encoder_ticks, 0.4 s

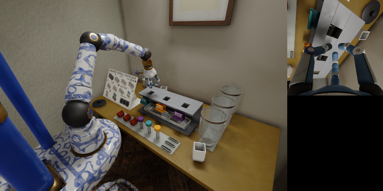R joints -36 45 -50 90 45 50 -19, 629 34 237, 25 1 -97, 96 -14 24, 20, tips 0 -18 147, 16 9 147, -15 9 146. Torso joints 580. Base. Camera -122 -505 716, 65 55 -52, 60 -79 -8
1637,2560,1482,3071,2563,2621,1830,20,0,-18,147,16,9,147,-15,9,146,580,0,0,2048

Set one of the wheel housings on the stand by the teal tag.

1636,2559,1482,3072,2563,2620,1831,20,0,-17,147,16,10,147,-16,10,147,580,67,47,2048
